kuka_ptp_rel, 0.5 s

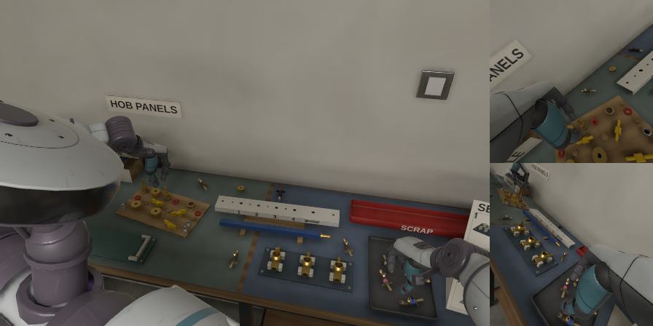R joints 110 66 -118 99 114 -26 -30, 689 -323 98, 3 12 -99, 70 70 11, 28, tips 21 24 153, 22 91 155, 9 54 93. L joints 51 77 -45 112 53 -63 49, 630 477 123, -8 -1 -100, -98 -20 8, 3, tips 27 -37 153, 30 -77 154, 8 -44 93. Torso joints 526. Base. Camera -62 -386 954, 66 47 -59, 56 -83 -3

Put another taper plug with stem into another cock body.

R: PTP_REL {A1 -0.05, A2 0.01, A3 0.05, A4 -0.05, A5 0.10, A6 -0.02, A7 -0.12}
R: GRIP(27.5)
L: PTP_REL {A1 -2.88, A2 3.85, A3 0.52, A4 -9.88, A5 8.64, A6 9.66, A7 -12.74}
